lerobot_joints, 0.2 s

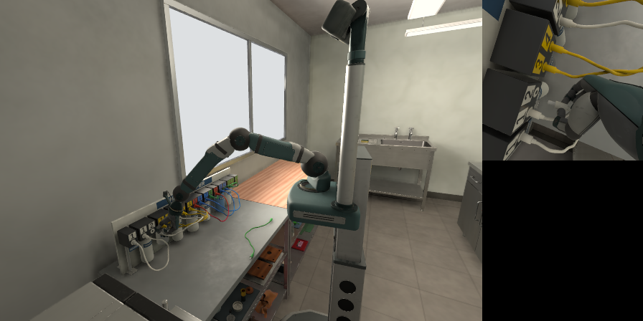R joints -23 63 74 20 144, 716 283 184, 57 62 -54, -15 -57 -81, 0, tips 18 36 105, 18 58 107, 6 45 63. Torso joints 794. Base. Camera -6 1002 768, 37 -90 -25, -93 -37 -4
{"j1.pos": -22.7, "j2.pos": 62.7, "j3.pos": 74.1, "j4.pos": 19.8, "j5.pos": 144.0, "grip.pos": 0, "thumb_x.pos": 17.6, "thumb_y.pos": 36.0, "thumb_z.pos": 105.5, "index_x.pos": 18.4, "index_y.pos": 58.1, "index_z.pos": 107.3, "middle_x.pos": 6.5, "middle_y.pos": 44.7, "middle_z.pos": 63.1, "t1.pos": 793.6, "forward.pos": 0.0, "left.pos": 0.0, "turn_left.pos": 0.0}

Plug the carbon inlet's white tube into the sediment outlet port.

{"j1.pos": -22.2, "j2.pos": 66.7, "j3.pos": 67.4, "j4.pos": 23.8, "j5.pos": 148.4, "grip.pos": 0, "thumb_x.pos": 20.3, "thumb_y.pos": 54.8, "thumb_z.pos": 93.5, "index_x.pos": 22.8, "index_y.pos": 39.1, "index_z.pos": 95.2, "middle_x.pos": 6.5, "middle_y.pos": 44.7, "middle_z.pos": 63.0, "t1.pos": 793.6, "forward.pos": 0.0, "left.pos": 0.0, "turn_left.pos": 0.0}
